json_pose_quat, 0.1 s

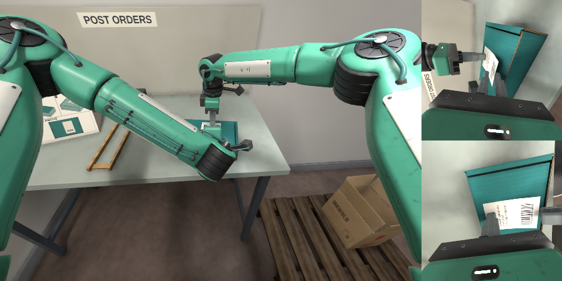R 683 5 83, 0 0 -100, -100 5 0, 0. L 575 14 96, 89 8 -44, -45 2 -89, 14. Base. Head 1 41. Camera 138 2 466, 75 1 -66, 2 -100 0
{"right": {"position": [0.683, 0.005, 0.083], "rotation": [0.001, -0.688, 0.726, -0.002], "gripper": 0.000}, "left": {"position": [0.575, 0.014, 0.096], "rotation": [0.400, -0.608, 0.594, -0.344], "gripper": 0.014}, "base": [0.000, 0.000, 0.000], "head": [0.020, 0.717]}

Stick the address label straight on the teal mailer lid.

{"right": {"position": [0.683, 0.005, 0.079], "rotation": [0.000, -0.688, 0.726, -0.002]}, "left": {"position": [0.550, 0.026, 0.111], "rotation": [0.395, -0.611, 0.600, -0.333], "gripper": 0.028}}
